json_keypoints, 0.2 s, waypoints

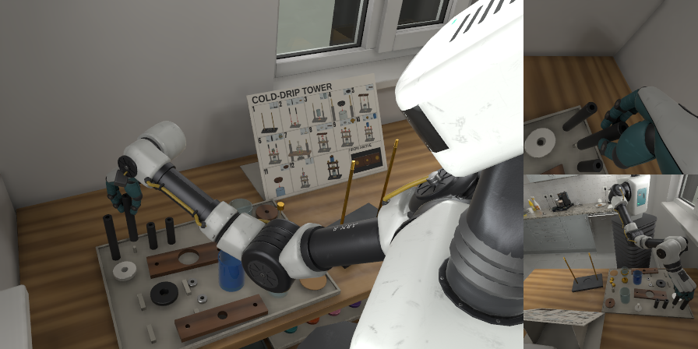R 654 -282 151, 0 0 -100, 100 1 0, 12, tips 15 34 124, 23 60 125, 6 62 125, -9 41 57, -21 41 52. Base. Camera 55 275 825, 35 -72 -60, -89 -46 4
{"arm": {"points": [654.1, -282.0, 271.1, 638.0, -281.7, 151.1, 670.1, -281.5, 151.1], "thumb": [15.3, 33.7, 123.8], "index": [23.2, 60.0, 124.8], "middle": [6.3, 61.6, 124.9], "ring": [-9.5, 41.3, 56.7], "little": [-21.5, 40.7, 51.9]}, "base": [0.0, 0.0, 0.000]}

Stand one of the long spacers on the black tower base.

{"arm": {"points": [633.8, -300.2, 318.2, 623.6, -300.0, 198.3, 643.6, -299.6, 198.2], "thumb": [16.1, 43.0, 121.2], "index": [22.5, 55.6, 123.4], "middle": [6.0, 57.1, 123.1], "ring": [-10.4, 42.1, 56.1], "little": [-21.3, 41.1, 51.6]}}
